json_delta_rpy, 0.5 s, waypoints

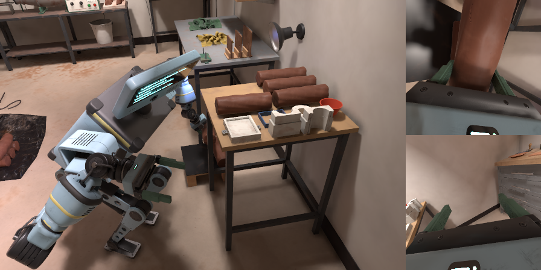R 533 -382 949, 99 8 -8, 8 -100 -4, 110. L 266 654 360, 45 41 -79, 71 38 59, 82. Base. Camera 807 -878 1507, -28 75 -59, 94 32 -4

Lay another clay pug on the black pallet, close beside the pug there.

{"right": {"position": {"x": -0.7, "y": -1.7, "z": -0.5}, "rotation": {"roll": 0.1, "pitch": -0.3, "yaw": 0.0}}, "left": {"position": {"x": -24.4, "y": -13.0, "z": -131.7}, "rotation": {"roll": 1.8, "pitch": 5.7, "yaw": 5.0}, "grip": 0.60}, "base": {"forward": 0.1, "left": -0.1, "turn_left": 0.0}}
